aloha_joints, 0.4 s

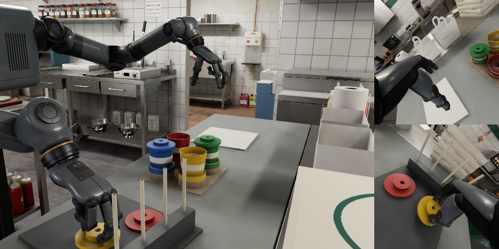R joints 50 70 -77 110 31 -55 84, 598 -245 51, 0 0 -100, 99 -17 0, 34, tips 17 18 124, 26 71 125, 6 67 124, -13 40 60. L joints 24 66 -6 102 65 -76 11, 610 406 241, -1 -1 -100, -98 17 1, 92, tips 17 8 123, 29 -101 125, 6 -101 125, -13 -40 66. Torso joints 760. Camera 923 -662 392, -33 91 -26, 94 34 1
[0.418, 1.151, -0.097, 1.781, 1.142, -1.323, 0.200, 0.96, 0.017, 0.008, 0.123, 0.029, -0.101, 0.125, 0.006, -0.101, 0.125, -0.013, -0.040, 0.066, 0.873, 1.223, -1.340, 1.921, 0.534, -0.969, 1.470, 0.36, 0.017, 0.018, 0.124, 0.026, 0.071, 0.125, 0.006, 0.067, 0.124, -0.013, 0.040, 0.060, 0.760]

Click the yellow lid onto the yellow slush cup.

[0.418, 1.151, -0.096, 1.781, 1.143, -1.323, 0.200, 0.96, 0.017, 0.008, 0.124, 0.028, -0.101, 0.125, 0.006, -0.101, 0.125, -0.013, -0.040, 0.066, 1.023, 1.083, -1.350, 1.910, 0.627, -1.067, 1.402, 0.20, 0.018, 0.030, 0.121, 0.025, 0.063, 0.123, 0.006, 0.061, 0.122, -0.013, 0.041, 0.058, 0.759]
